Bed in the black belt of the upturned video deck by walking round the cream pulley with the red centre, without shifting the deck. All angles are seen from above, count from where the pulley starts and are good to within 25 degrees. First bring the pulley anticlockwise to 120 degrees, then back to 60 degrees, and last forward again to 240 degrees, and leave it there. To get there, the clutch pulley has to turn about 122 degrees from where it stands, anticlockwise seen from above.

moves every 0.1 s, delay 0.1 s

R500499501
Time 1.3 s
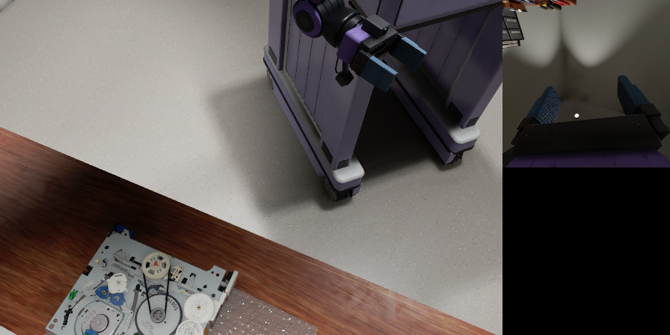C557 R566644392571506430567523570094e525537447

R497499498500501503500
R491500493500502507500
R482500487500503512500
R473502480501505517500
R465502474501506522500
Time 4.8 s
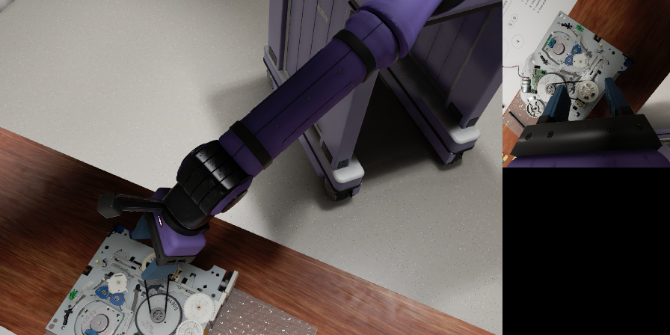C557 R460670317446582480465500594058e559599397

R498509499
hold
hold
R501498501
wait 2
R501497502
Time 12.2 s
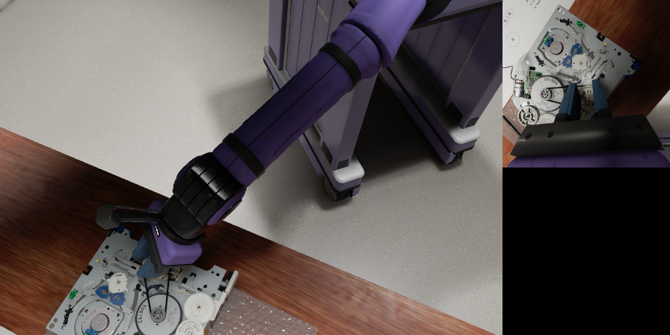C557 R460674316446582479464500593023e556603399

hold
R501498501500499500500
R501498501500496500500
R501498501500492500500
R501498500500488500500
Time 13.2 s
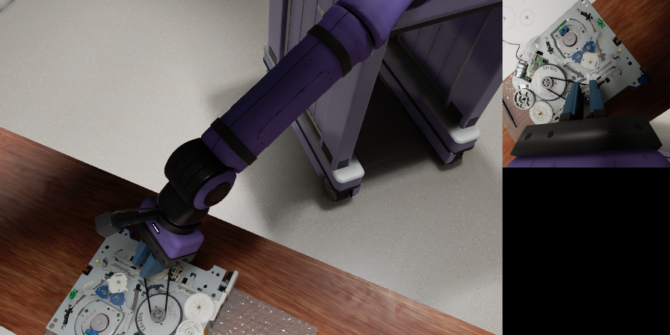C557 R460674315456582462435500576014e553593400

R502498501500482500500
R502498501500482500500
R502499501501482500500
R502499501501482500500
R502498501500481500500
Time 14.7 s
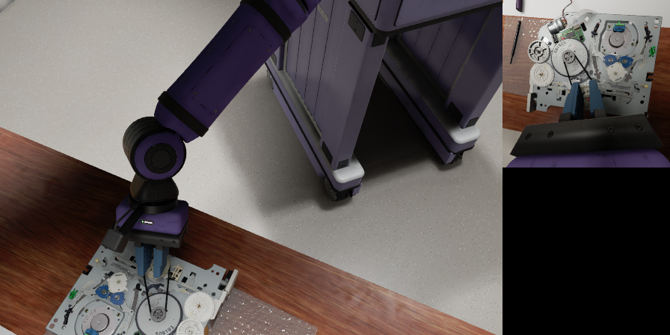C557 R463673314492581442401501514014e535596413

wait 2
R500498502500504501500
R499498502500508501500
R499498502500512500500
R499498502500515500500
R499498502500518501500
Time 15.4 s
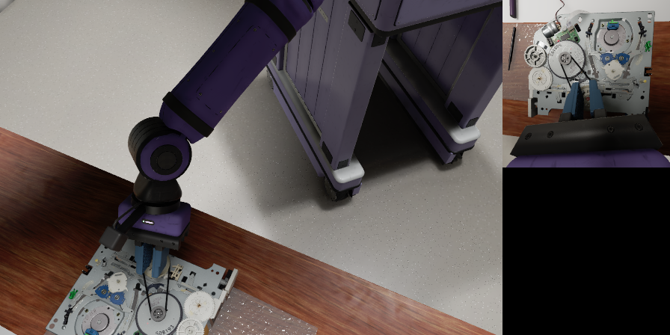C557 R462673314485581444404501527014e538591410

R499498502500519501500
R499498502500518500500
R499498502500518500500
R499498502500519500500
R499498502500519500500
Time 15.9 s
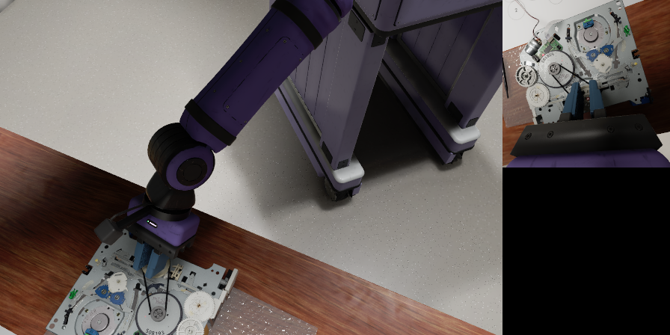C557 R461673315466582453419500559014e548589404

R499498502500518501500
R499498502499518501500
R500498502499519500500
R500498502500518500500
R500498502500517500500
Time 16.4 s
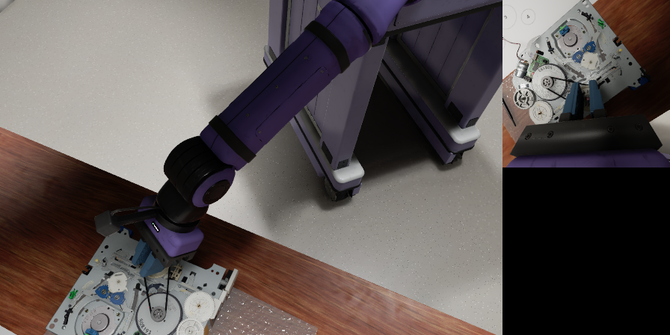C557 R460674316452582468444500583014e556597399

R500499502499516500500
R500498501499513500500
R501498501500509500500
R500498502500505500500
R501498501
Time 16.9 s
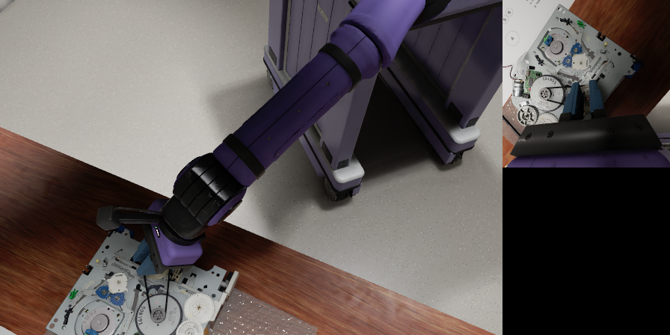C557 R460674316446582480465500594014e556604399

hold
hold
R501498500499496500500
R501498500499491500500
R501498500500487500500
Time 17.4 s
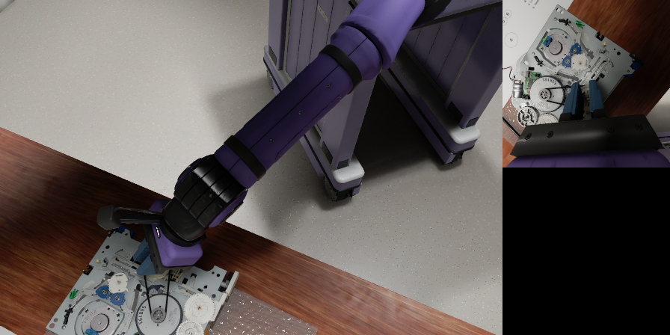C557 R460674316446582478462500592014e557602399

R501498499500485500500
R501498499500482500500e495486502
R502498499500481500500
R502498499500481500500
R501498500500481500500
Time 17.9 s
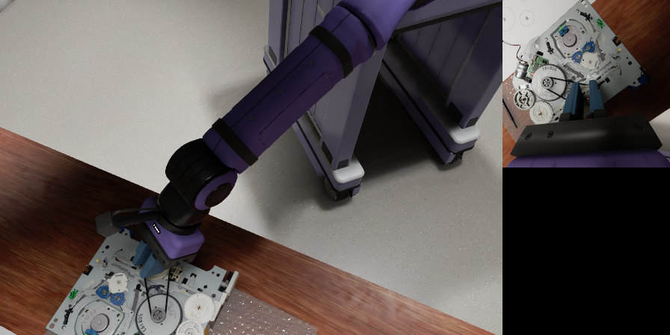C557 R461674315456582463435500576014e553593400

R501498500500481500500
R502498500500481500500
R502499500500480500500
R502499500500480500500
R502499501500481500500
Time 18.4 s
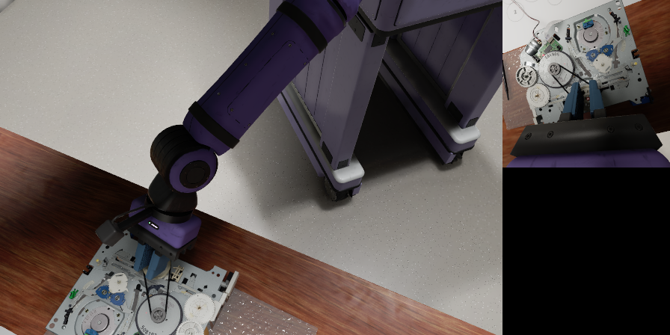C557 R462673314472581449412500548014e543590407

R502499501500481500500
R502499501500482500500
R502499501500484500500
R502499501500487500500
R501499501500490500500
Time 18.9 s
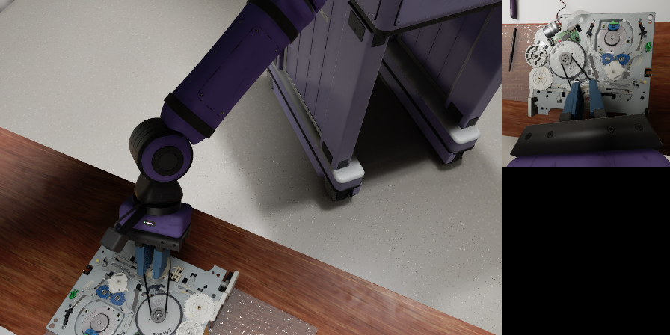C557 R463673314490581443402501517014e535595413

hold
hold
R500499502500500501500
hold
hold
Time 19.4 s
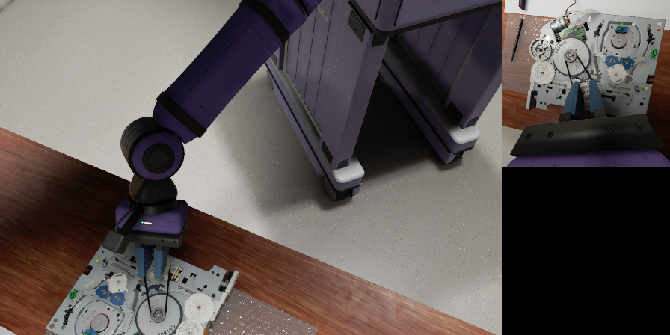C557 R463673314494581442401500510014e534597413

R500499501500500500510
R500499501500500500509
hold
hold
R501498502500500500509
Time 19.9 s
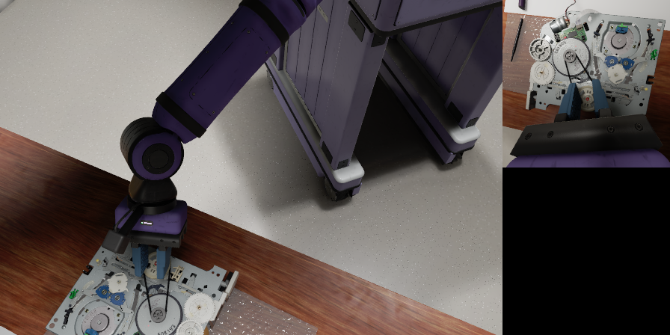C557 R463673313494581442401500510023e534598414

R501495502
R500492501500501500500
R500492501500506501500
R499495503500513500500
R499497502500520500500
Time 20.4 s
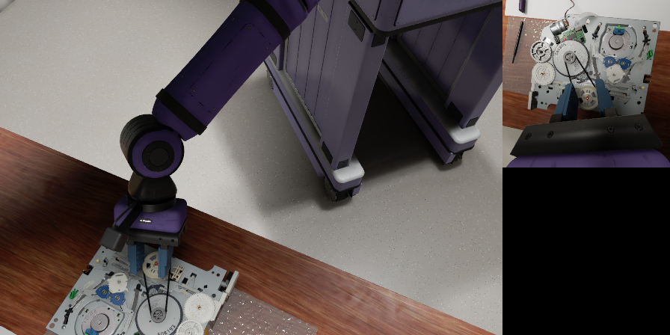C557 R463671314490581443401500517032e536592412

R498498502500525500500
R498498502500529500500
R497497504500531501500
R498497503500532501500
R498498503500532500500
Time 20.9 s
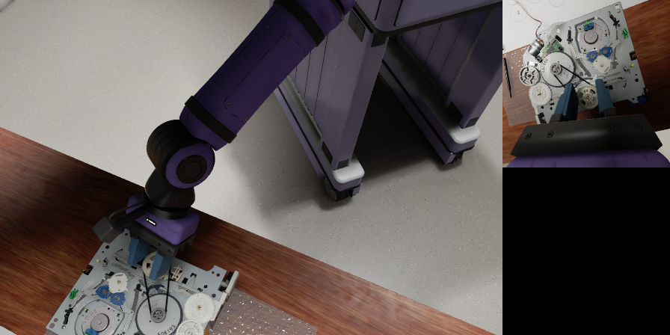C557 R461671315464582455422500563032e550589402

R499499503499530500500
R499500503499527501500
R500500503500521501500
R501501502500515501500
R500500502500508500500
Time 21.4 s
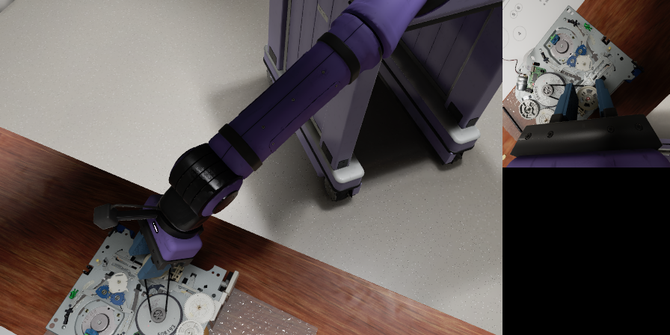C557 R460672316447582477460500592032e557601398

hold
hold
R501498502
hold
hold
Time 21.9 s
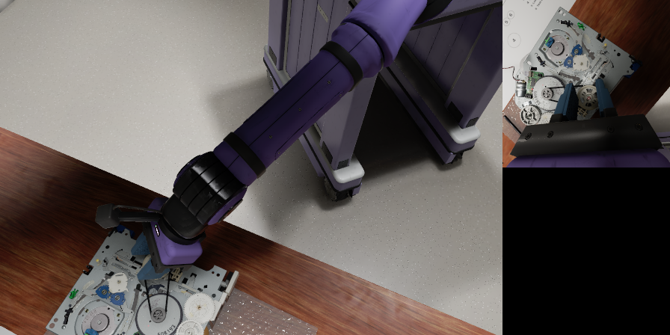C557 R460672316446582479464500593032e557602399

hold
hold
hold
R500499502
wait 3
R501499501
R501501501500500501491
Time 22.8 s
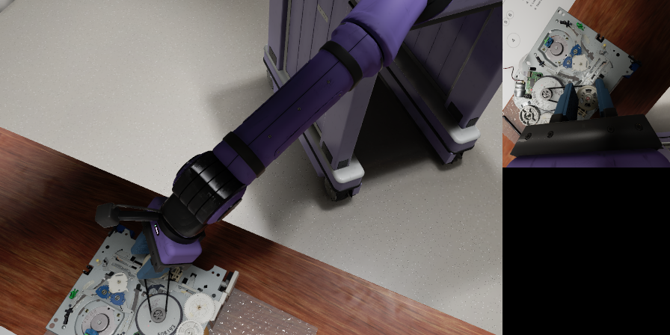C557 R460673316446582479464500593032e556602399

R501502501
R501501501
hold
hold
R501498501500500500488
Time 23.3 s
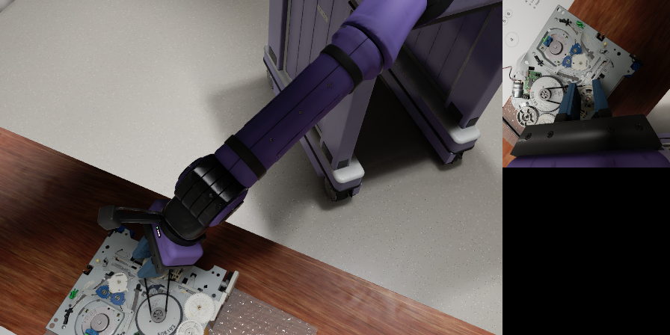C557 R460674316445581479464500593023e557603399

hold
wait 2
R501498501499498500500
R501498500500494500500
R501498500500490499500
R501498500500486499500
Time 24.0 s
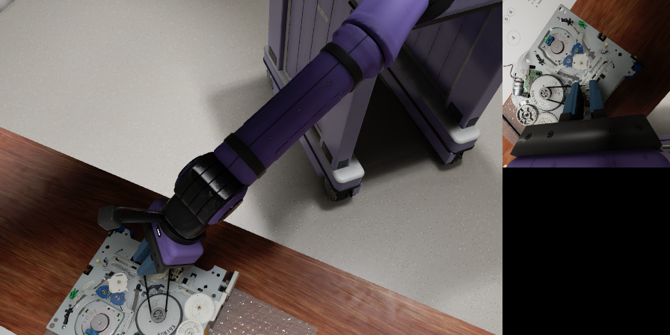C557 R460674316447581476459500591014e557600398

R501498500500484500500e497486501
R502498500500482500500
R502498500500481500500
R501498500500481500500
R502498500500482500500
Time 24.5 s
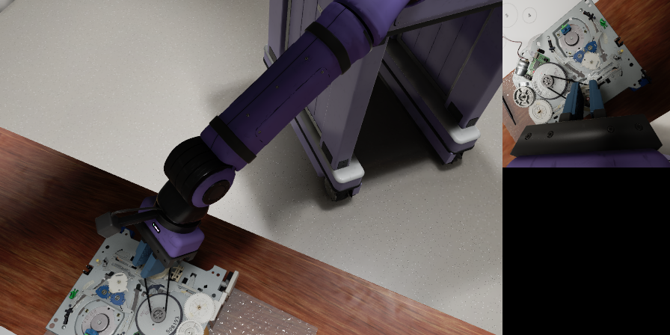C557 R461674315458581460432500573014e552592401

R502498500500482500500
R502499500500481500500
R502499501500481500500
R502499501501481500500
R502499501501481500500
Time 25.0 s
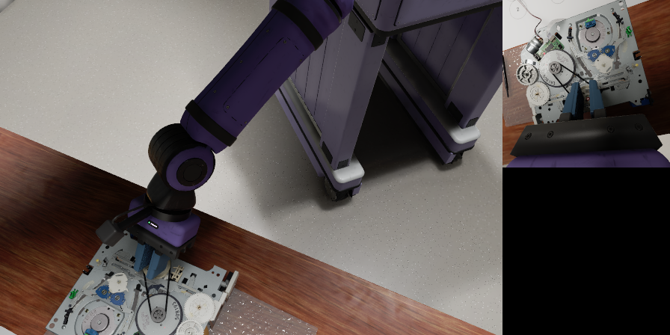C557 R462674314474581448411500546014e542590408

R502499501500482500500
R502499501500483500500
R502499501500486500500
R501499502500489500500
R501499501500493501500
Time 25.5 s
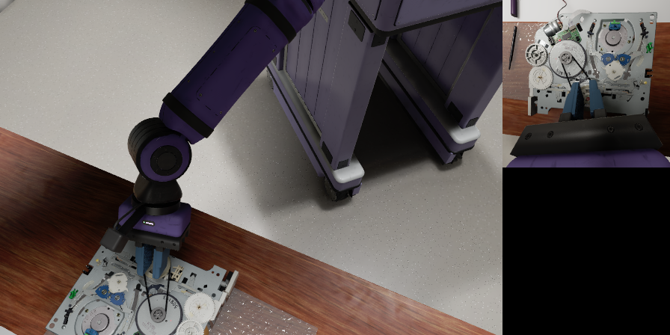C557 R463673314491581443401501517014e535596413

hold
R500499502
R500499502500500500500
hold
hold
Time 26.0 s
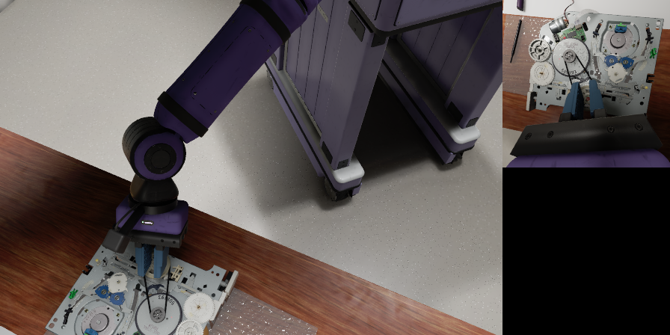C557 R463673314493581442401500512014e534596413

R500499502500500500509
hold
hold
hold
R501497501500500500509
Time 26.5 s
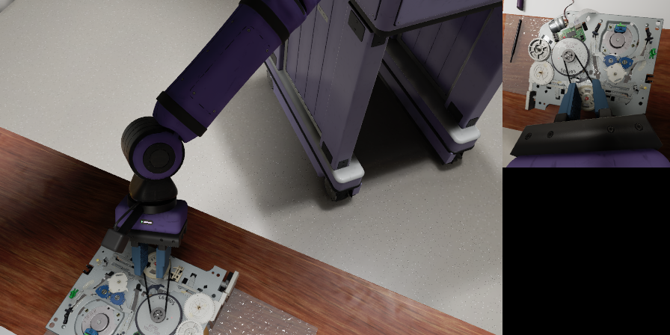C557 R462673314493581442401500512023e534597413

R501494501
R501493501500503500500
R499493502500509500500
R499495502500516500500
R498496502500522501500
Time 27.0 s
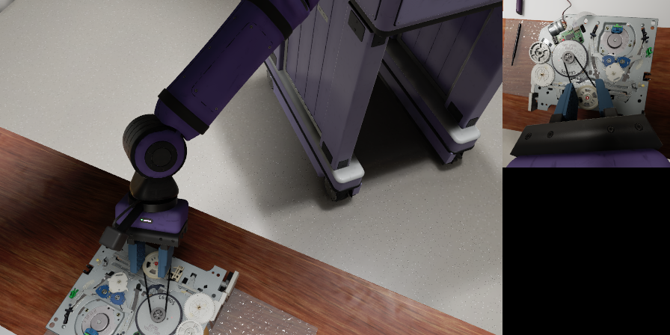C557 R462672314488581443402501521032e537591411

R498498502500527501500
R497497503500530500500e531498478
R498498503500531500500
R498498503499532501500
R499498503499531501500
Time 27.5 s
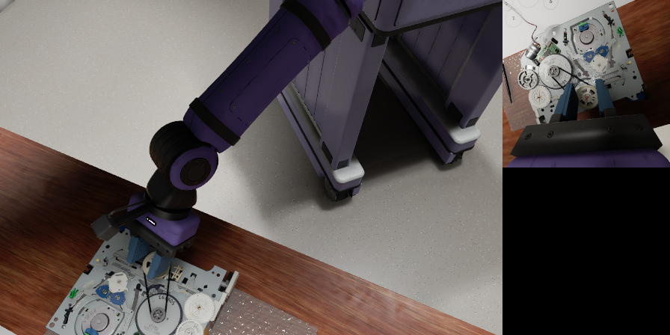C557 R460672315461582458427500568032e552590401

R499499503500528500500
R500500503500523500500
R501501502500518501500
R501500502500512501500
hold
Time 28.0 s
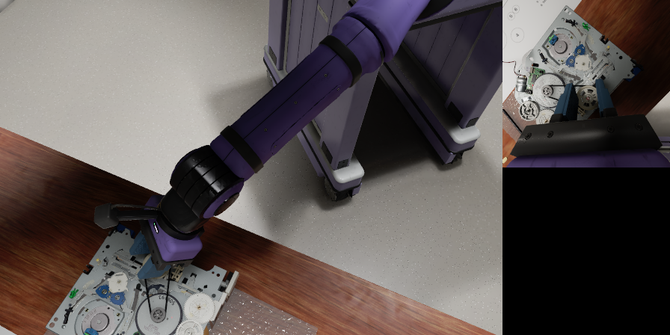C557 R460672316446582478462500593032e557602398

hold
hold
R500498501
hold
R501500502
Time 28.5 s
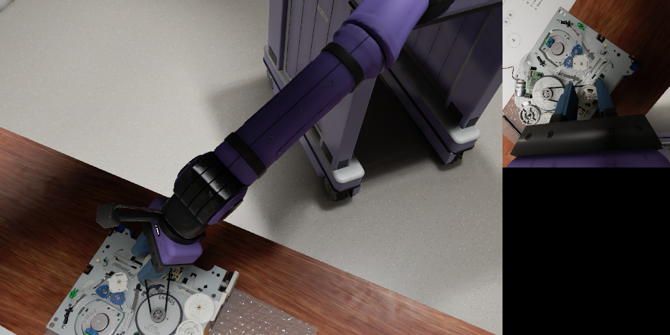C557 R460672316446582480464500593032e557603399

R501501502499500500491
R501501501
R501501501500500500500
R501500501
hold
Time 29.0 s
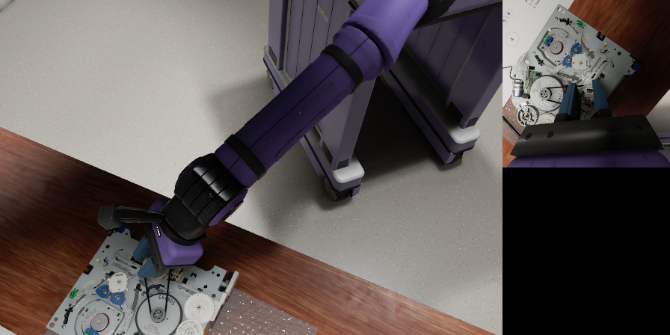C557 R460674316446581479464500593023e557603399

hold
R500498501500500500488
hold
hold
hold
R501498501500498500500
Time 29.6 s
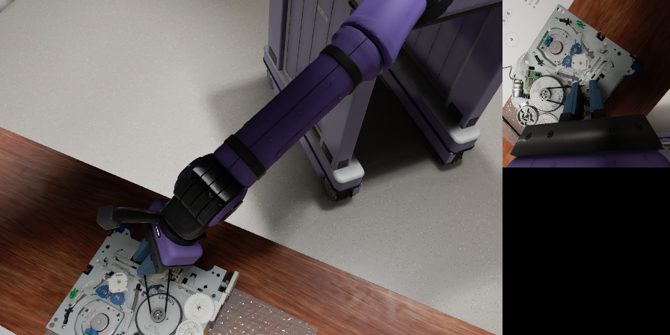C557 R460674316446582479464500593014e556604399

R501498501500494500500
R501498500500490500500
R501498500500486500500
R501498500500483500500
R502498500500482500500
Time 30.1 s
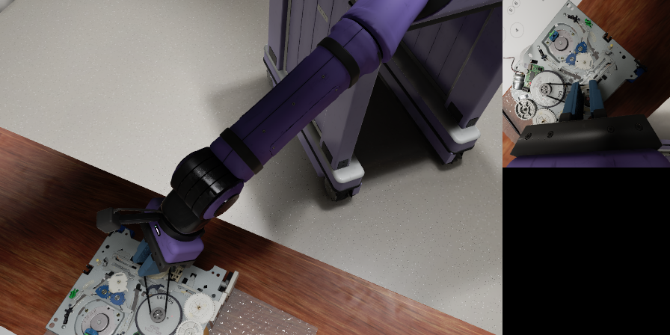C557 R460674316450582470448500586014e556597399

R502498500500481500500
R502498500500481500500
R502498500500481500500
R501499500500481500500
R502499501500481500500
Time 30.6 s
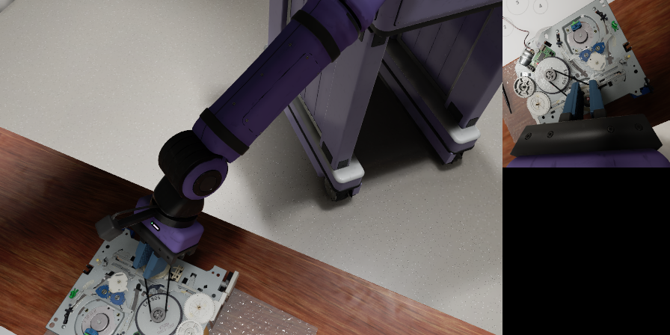C557 R461674314464581454422500562014e547589404

R502498501500481500500e483501511
R502499501501481500500
R502499501501481500500
R502499501500482500500
R502499502500483500500
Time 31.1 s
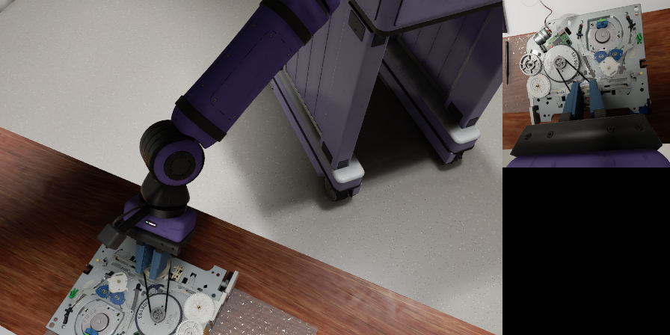C557 R462673314482581445405500531014e538592410

R502499502501485500500
R501500502501489500500
R501499502500493500500
R501499502
hold
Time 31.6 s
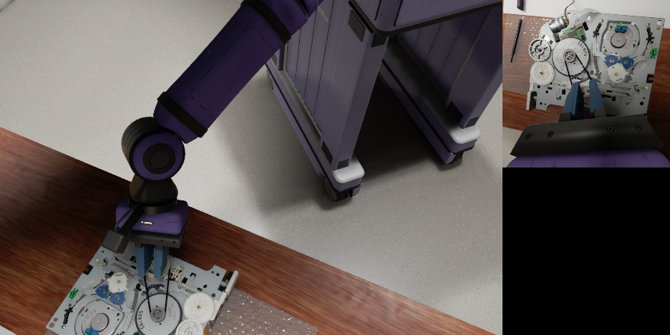C557 R463673314494581442401501511014e534597413

hold
R500499502500500501513
hold
hold
hold
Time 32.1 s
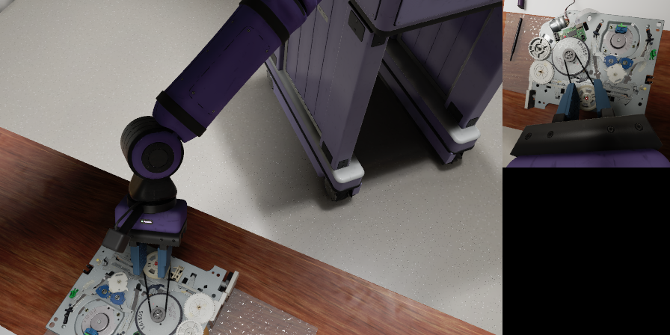C557 R463673314494581442401500510026e534597413

R501498501
R501494501
R502489502501500500524
R503481505503501502500
R505475509505502504540
R509470514508502506524
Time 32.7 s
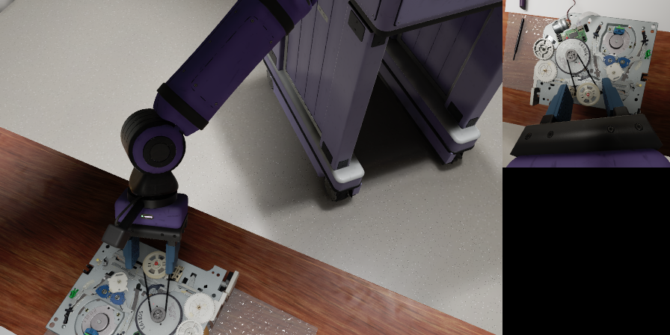C557 R464667315491583446401497512068e537586411

R512470520511503507526
R514469523512503507500
R514470523511503507500
R510474518510503506500
R507481512509502505500
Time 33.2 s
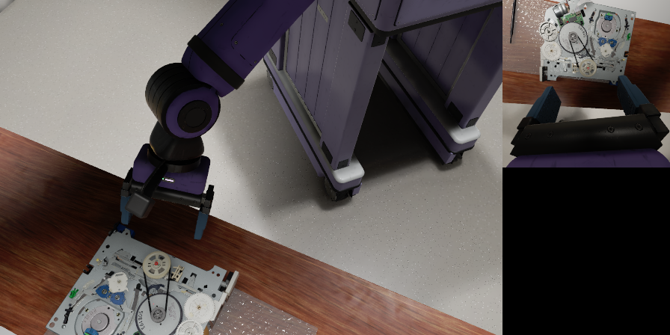C557 R470652326478590463403482514094e552561406

R503489507506501503500
hold
hold
R501499501
hold
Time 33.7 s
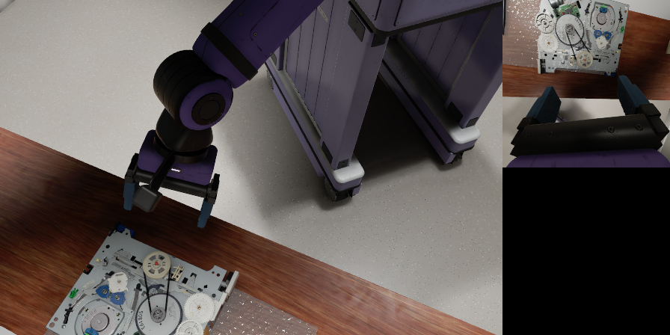C557 R471650327475592469403478514094e555560405

hold
R501498501
hold
hold
hold
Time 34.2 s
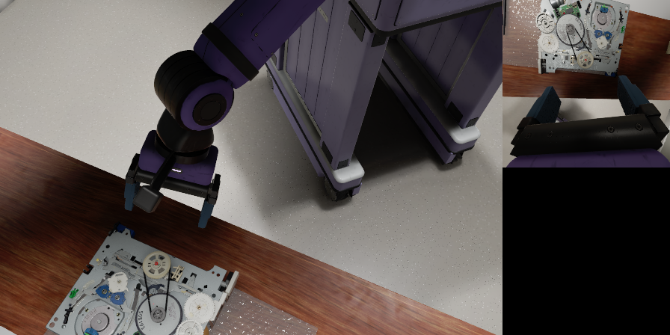C557 R471650327475592469403478514094e555559405

hold
hold
hold
hold
hold
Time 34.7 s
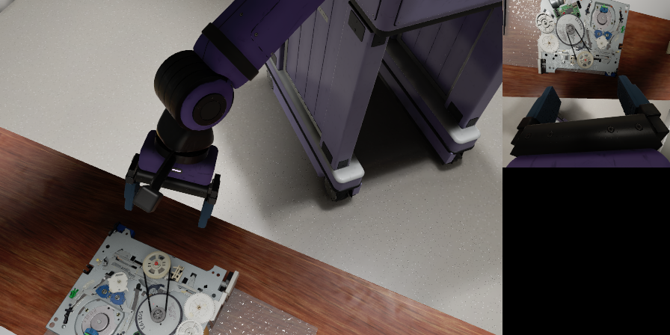C557 R471650327475592469403478514094e555559405

done
